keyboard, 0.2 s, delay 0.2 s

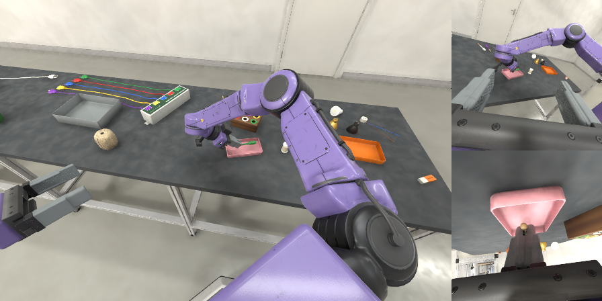R 47 585 529, 71 68 17, -23 0 97, 3. L -294 327 192, 71 10 70, 70 -28 -66, 94. Camera 1433, 0 77 64, 100 0 0

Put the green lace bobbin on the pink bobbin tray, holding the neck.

R> f7 w1 q1 x3
